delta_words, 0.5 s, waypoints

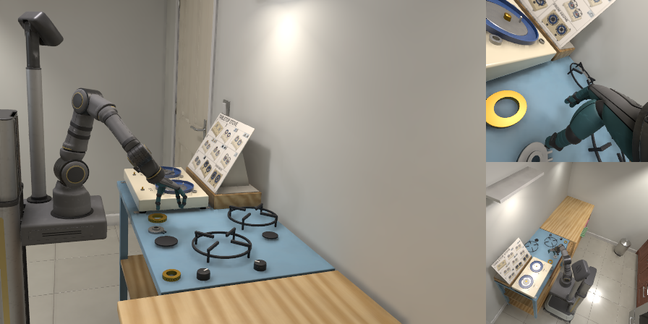R -217 526 1432, 2 100 1, 90 -2 44, 68, tips 13 -1 104, 17 79 107, 3 80 105. Base. Camera 605, 2 24 97, 100 -7 0

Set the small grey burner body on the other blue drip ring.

R left 39 down 42 near 42 ccw 6 open 1t500499500i501504498m500500500
